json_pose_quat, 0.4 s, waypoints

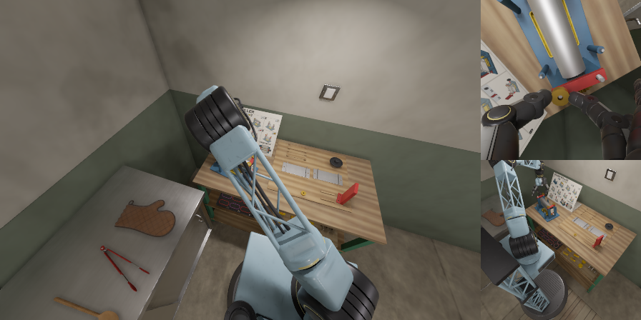R 663 541 1055, 0 1 -100, -77 63 1, 23, tips 0 -25 176, 30 111 167, 0 21 178, -30 112 167. Base. Head 17 52. Camera 13 249 1774, 59 17 -79, 29 -96 1
{"arm": {"position": [0.663, 0.541, 1.055], "rotation": [0.000, -0.428, 0.904, 0.003], "gripper": 0.023, "thumb": [0.000, -0.025, 0.176], "index": [0.030, 0.111, 0.167], "middle": [0.000, 0.021, 0.178], "ring": [-0.030, 0.112, 0.167]}, "base": [0.000, 0.000, 0.000], "head": [0.290, 0.901]}

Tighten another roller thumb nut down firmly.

{"arm": {"rotation": [-0.003, -0.074, 0.997, 0.003], "gripper": 0.008, "thumb": [0.000, -0.016, 0.173], "index": [0.030, 0.099, 0.175], "middle": [0.000, 0.009, 0.173], "ring": [-0.030, 0.098, 0.175]}, "head": [0.287, 0.901]}
